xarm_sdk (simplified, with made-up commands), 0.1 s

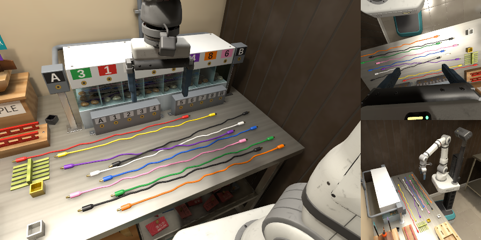R 389 175 349, 0 0 -100, 0 100 0, 110. Base. Camera -2 259 615, 71 -25 -65, -28 -96 7
arm.set_servo_cartesian([389.4, 174.8, 348.6, 179.9, 0.0, -180.0])
arm.set_gripper_position(850)
base.move(0.0, 0.0, 0.0)

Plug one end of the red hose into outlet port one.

arm.set_servo_cartesian([389.5, 174.8, 322.4, 179.9, 0.0, -180.0])
base.move(-0.2, 0.0, 0.0)
